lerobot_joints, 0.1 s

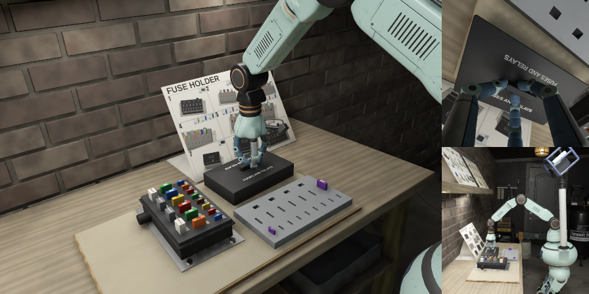R joints -7 45 85 -1 44 -90, 563 72 68, 0 0 -100, -13 99 0, 17, tips 0 -23 145, 11 6 146, -12 6 146. Torso joints 306. Base. Camera -175 546 555, 80 -41 -44, -48 -87 -6
{"j1.pos": -7.1, "j2.pos": 45.3, "j3.pos": 84.9, "j4.pos": -1.0, "j5.pos": 44.3, "j6.pos": -89.9, "grip.pos": 12, "thumb_x.pos": 0.0, "thumb_y.pos": -22.7, "thumb_z.pos": 145.4, "index_x.pos": 11.3, "index_y.pos": 6.1, "index_z.pos": 145.9, "middle_x.pos": -12.0, "middle_y.pos": 6.2, "middle_z.pos": 145.9, "t1.pos": 305.6, "forward.pos": 0.0, "left.pos": 0.0, "turn_left.pos": 0.0}

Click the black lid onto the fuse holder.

{"j1.pos": -7.2, "j2.pos": 43.7, "j3.pos": 85.1, "j4.pos": -1.0, "j5.pos": 45.8, "j6.pos": -91.1, "grip.pos": 15, "thumb_x.pos": 0.0, "thumb_y.pos": 4.2, "thumb_z.pos": 130.5, "index_x.pos": -22.4, "index_y.pos": -12.7, "index_z.pos": 116.2, "middle_x.pos": 22.7, "middle_y.pos": -12.9, "middle_z.pos": 116.0, "t1.pos": 305.6, "forward.pos": 0.0, "left.pos": -0.1, "turn_left.pos": 0.0}
